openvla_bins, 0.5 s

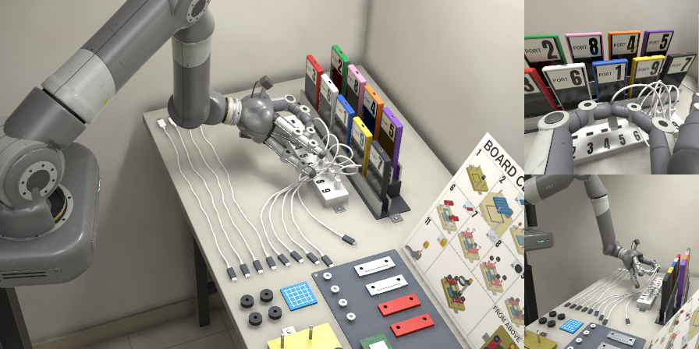R 111 -112 1841, 94 13 30, 12 71 -69, 0, tips 0 -11 158, 30 127 155, 0 7 161, -30 126 155. Base. Camera 1251, 1 -74 -67

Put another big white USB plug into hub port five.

139 137 133 116 130 97 0 128 128 128 128 128 128 128 128 128 128 128 128 128 128 128
